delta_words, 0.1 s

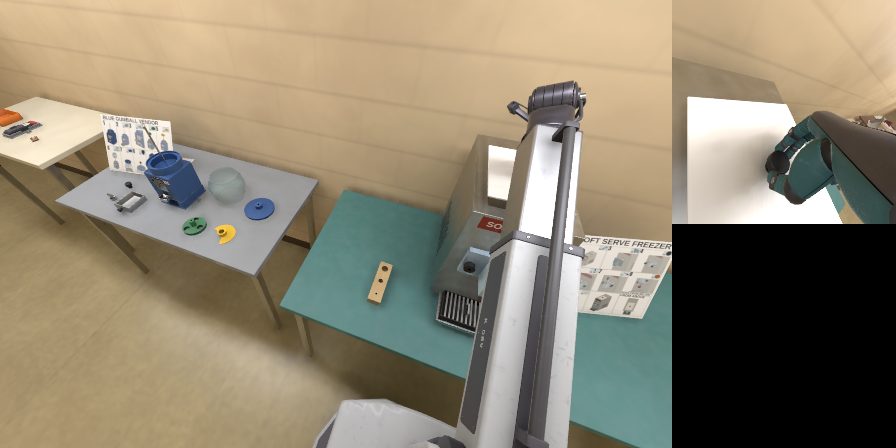R 537 438 596, -1 100 1, 94 0 35, 25, tips 16 26 122, 24 66 123, 7 66 122, -8 29 64, -17 31 56. Base. Head 21 48. Camera 961, 0 75 66, 100 0 0

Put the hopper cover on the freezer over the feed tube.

R right 2 down 11 near 3 tipnear 1 cw 1 close 15t502523492i498486496m499489496r500500498l501500501 B500500500
